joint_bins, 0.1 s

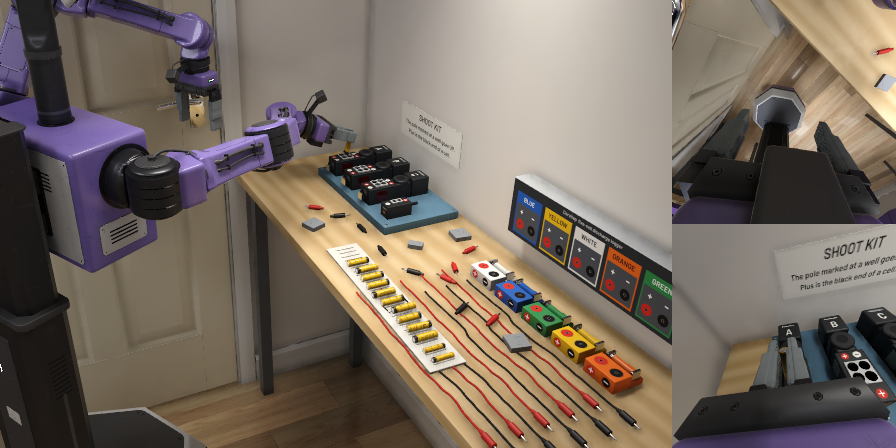R joints 91 10 73 52 7 78 73, 800 -173 121, 82 -45 -36, -48 -88 0, 13. L joints 154 6 45 95 1 -85 74, 440 20 226, 0 0 -100, 0 -100 0, 94. Torso joints 650. Base. Camera -684 -1182 823, 72 51 -48, 58 -81 1

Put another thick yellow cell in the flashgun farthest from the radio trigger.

128 128 125 130 122 129 133 0 128 128 128 128 128 128 128 255 128 128 128 128
